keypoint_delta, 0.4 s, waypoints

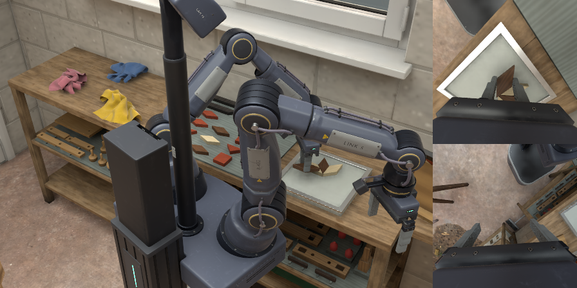R 367 873 835, -1 100 0, -29 0 96, 110. L 270 1104 1359, -1 100 0, -15 0 99, 34. Base. Camera 1174, -2 60 80, 100 3 0

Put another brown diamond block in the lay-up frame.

R500500500 L505505499502500495500500507 B500499500
